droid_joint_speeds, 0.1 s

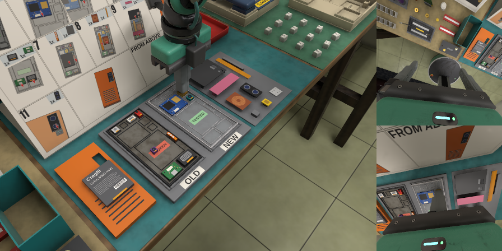R joints 90 55 -97 110 -92 84 -111, 545 -275 37, 0 0 -100, -24 -97 0, 0. L joints 103 45 -81 113 -74 103 -109, 499 183 234, 0 0 -100, 0 -100 0, 110. Torso joints 530. Camera 306 128 467, 31 -56 -77, -87 -49 1

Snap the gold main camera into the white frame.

[-0.03, -0.01, -0.01, 0.00, -0.03, -0.03, 0.01, 1.00, 0.00, 0.00, 0.00, 0.00, 0.00, 0.00, 0.00, 0.00, 0.000]
